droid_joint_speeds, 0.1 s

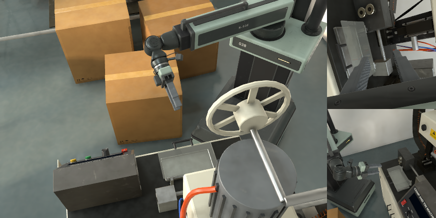R joints 34 24 66 -90 4, 629 -115 995, 51 75 -41, 29 30 91, 45. Torso joints 600. Camera 1282 302 2037, -47 -35 -81, -55 84 -4

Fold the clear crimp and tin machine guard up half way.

[0.00, 0.000, 0.02, 0.00, 0.00, 0.59, -0.100]
